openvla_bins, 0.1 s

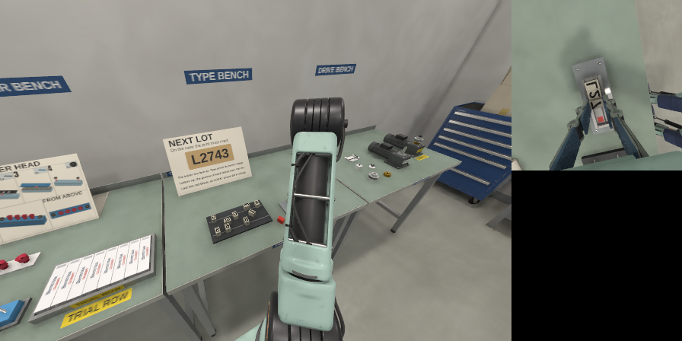R 225 109 822, 1 81 58, 42 53 -74, 27. Base. Camera 633, 0 -82 -58

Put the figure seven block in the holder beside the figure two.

128 130 129 128 128 128 34 128 128 128
